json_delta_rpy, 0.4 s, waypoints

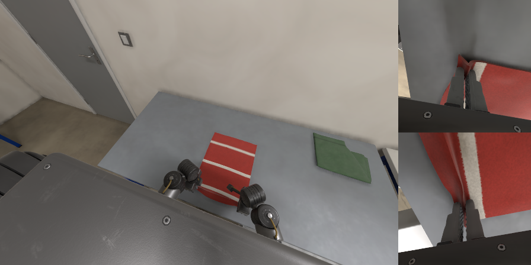R 307 -131 817, 0 0 -100, 100 -4 0, 6. L 316 114 818, -1 -16 -99, 100 -4 0, 5. Base. Head 20 54. Camera 117 25 1626, 55 20 -81, 34 -94 0

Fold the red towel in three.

{"right": {"position": {"x": 8.4, "y": -0.2, "z": 28.5}, "rotation": {"roll": -0.2, "pitch": 0.0, "yaw": 0.0}}, "left": {"position": {"x": 9.7, "y": -0.4, "z": 29.0}, "rotation": {"roll": -0.5, "pitch": 0.0, "yaw": 0.1}, "grip": 0.00}, "head": {"pan": -0.2, "tilt": 0.0}}
